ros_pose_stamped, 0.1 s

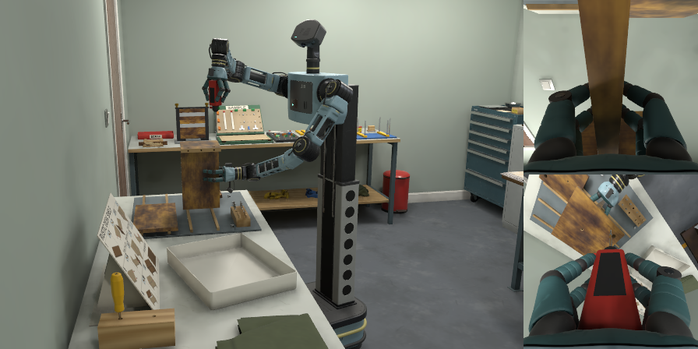R 541 -13 531, 16 8 -98, -45 89 0, 35, tips 19 -26 129, 19 25 130, -19 25 130, -19 -25 130. L 570 -84 183, 96 -28 1, 28 96 1, 8, tips 19 9 130, 19 -16 130, -19 -16 130, -19 9 130. Base. Camera 1401 2069 759, -45 -86 -24, -89 46 0
right_pose: {position: {x: 0.5415, y: -0.0130, z: 0.5314}, orientation: {x: -0.229, y: 0.969, z: 0.021, w: 0.087}}
right_gripper: {position: 0.0349}
right_thumb: {thumb_x: 0.0187, thumb_y: -0.0260, thumb_z: 0.1294}
right_index: {index_x: 0.0186, index_y: 0.0251, index_z: 0.1299}
right_middle: {middle_x: -0.0186, middle_y: 0.0254, middle_z: 0.1301}
right_ring: {ring_x: -0.0186, ring_y: -0.0249, ring_z: 0.1299}
left_pose: {position: {x: 0.5696, y: -0.0844, z: 0.1829}, orientation: {x: 0.103, y: 0.695, z: -0.098, w: 0.705}}
left_gripper: {position: 0.0085}
left_thumb: {thumb_x: 0.0185, thumb_y: 0.0088, thumb_z: 0.1298}
left_index: {index_x: 0.0186, index_y: -0.0159, index_z: 0.1300}
left_middle: {middle_x: -0.0186, middle_y: -0.0157, middle_z: 0.1304}
left_ring: {ring_x: -0.0186, ring_y: 0.0091, ring_z: 0.1304}
base: {forward: 0.0000, left: 0.0000, turn_left: 0.000}

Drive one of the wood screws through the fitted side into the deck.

right_pose: {position: {x: 0.5732, y: -0.0704, z: 0.5359}, orientation: {x: -0.182, y: 0.979, z: 0.017, w: 0.088}}
right_gripper: {position: 0.0202}
right_thumb: {thumb_x: 0.0187, thumb_y: 0.0020, thumb_z: 0.1184}
right_index: {index_x: 0.0196, index_y: -0.0196, index_z: 0.1021}
right_middle: {middle_x: -0.0176, middle_y: -0.0185, middle_z: 0.1031}
right_ring: {ring_x: -0.0176, ring_y: 0.0191, ring_z: 0.1019}
left_pose: {position: {x: 0.5684, y: -0.0841, z: 0.1820}, orientation: {x: 0.104, y: 0.693, z: -0.098, w: 0.707}}
left_gripper: {position: 0.0000}
left_thumb: {thumb_x: 0.0185, thumb_y: -0.0222, thumb_z: 0.1088}
left_index: {index_x: 0.0186, index_y: 0.0313, index_z: 0.0890}
left_middle: {middle_x: -0.0186, middle_y: 0.0304, middle_z: 0.0924}
left_ring: {ring_x: -0.0186, ring_y: -0.0348, ring_z: 0.0864}
base: {forward: 0.0001, left: 0.0001, turn_left: 0.000}
